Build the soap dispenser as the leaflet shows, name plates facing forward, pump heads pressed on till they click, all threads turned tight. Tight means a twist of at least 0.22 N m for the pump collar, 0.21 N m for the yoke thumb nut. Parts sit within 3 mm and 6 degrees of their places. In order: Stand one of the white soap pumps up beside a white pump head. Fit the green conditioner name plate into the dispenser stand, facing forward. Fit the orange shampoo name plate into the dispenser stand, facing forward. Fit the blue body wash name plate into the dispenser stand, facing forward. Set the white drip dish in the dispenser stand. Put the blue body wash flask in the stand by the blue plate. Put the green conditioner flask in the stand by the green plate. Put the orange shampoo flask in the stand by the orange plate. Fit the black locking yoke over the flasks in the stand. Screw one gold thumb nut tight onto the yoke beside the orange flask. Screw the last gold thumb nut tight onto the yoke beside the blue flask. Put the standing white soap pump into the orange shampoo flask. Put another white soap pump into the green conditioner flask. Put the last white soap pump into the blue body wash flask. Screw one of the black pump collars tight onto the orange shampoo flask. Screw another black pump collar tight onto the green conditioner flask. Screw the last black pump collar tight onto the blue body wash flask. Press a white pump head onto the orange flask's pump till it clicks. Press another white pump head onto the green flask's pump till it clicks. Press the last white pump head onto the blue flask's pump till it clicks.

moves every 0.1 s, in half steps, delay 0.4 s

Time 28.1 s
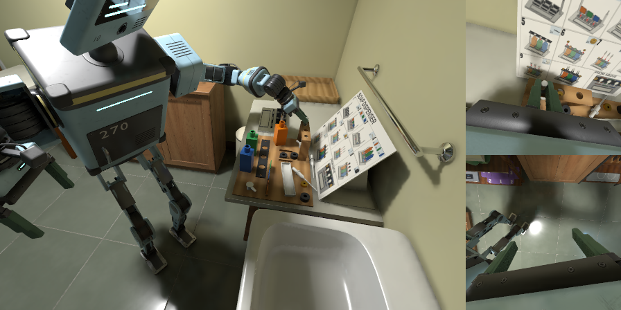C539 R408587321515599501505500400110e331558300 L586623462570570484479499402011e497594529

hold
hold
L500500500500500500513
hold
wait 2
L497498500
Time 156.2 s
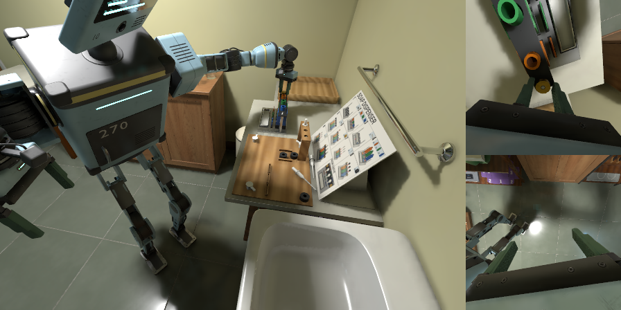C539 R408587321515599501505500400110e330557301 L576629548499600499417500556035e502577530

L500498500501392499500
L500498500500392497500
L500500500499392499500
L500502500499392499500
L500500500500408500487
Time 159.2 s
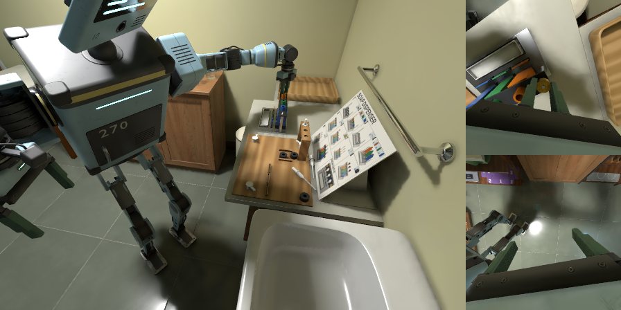C539 R408587321515599501505500400110e330557301 L577629548500600499590501544025e502575531

L499504499500550503500
L499504499500538500500
L499504499500536500500
L499504499500536500500
L499504499499540501500
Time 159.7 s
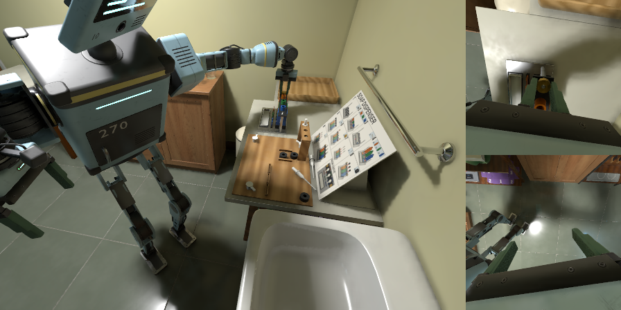C539 R408587321515599501505500400110e330557301 L577629549499600499592500460025e502574531

L499504499500566503500
L499504499501584501500
L499504499500560500500
L499502499499522501500
hold
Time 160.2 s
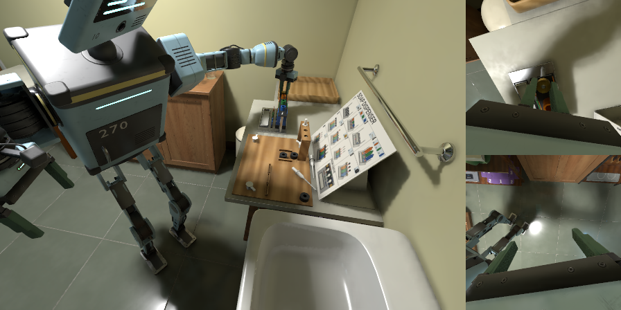C539 R408587321515599501505500400110e330557301 L577629549500600499570499428025e502574531

hold
L500500500500500500500
hold
hold
hold
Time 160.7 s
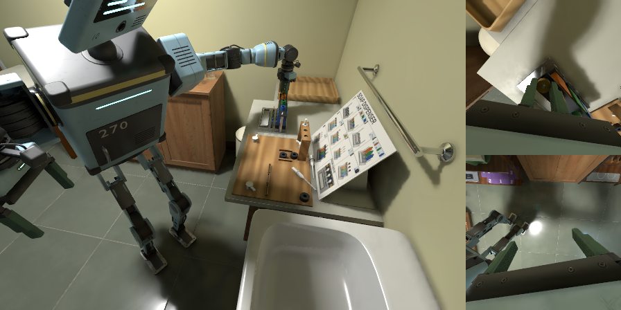C539 R408587321515599501505500400110e330557301 L577629549499600499540499408025e502574531

L500502500500454500510
L499502499500408500500
L500502500499392499500
L500500500499390499500
L500500500500392500500
L500500500500394500500e500500500
L500500500500390500500
L500500500500390500500
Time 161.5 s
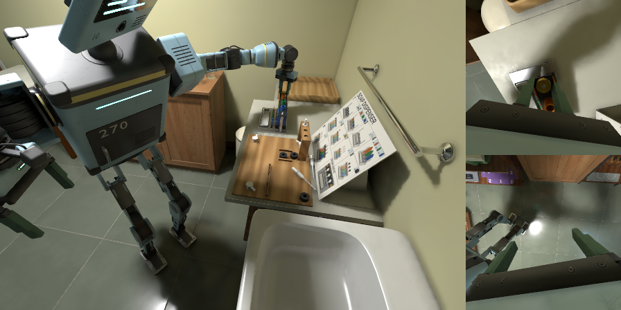C539 R408587321515599501505500400110e330557301 L577630548499600499587500451035e502575531

L500500500500392500500
L499500501500392500500e500500500
L499500501499392499500
L500498500500390497500
L500500500500390500500
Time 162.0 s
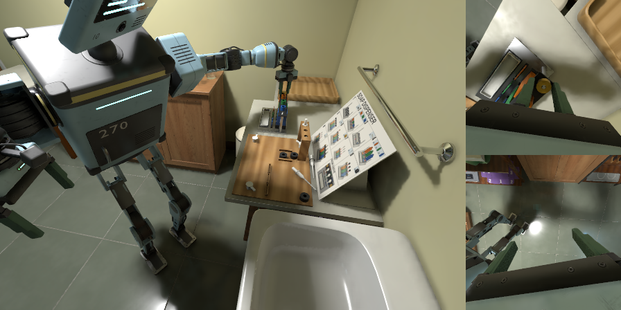C539 R408587321515599501505500400110e330557301 L577630548499600499588501548035e502576530

L500500500500392500500
L501498501499392499500e500498500
L500500500499392499500
L500500500500392500500
L500500500500392500500
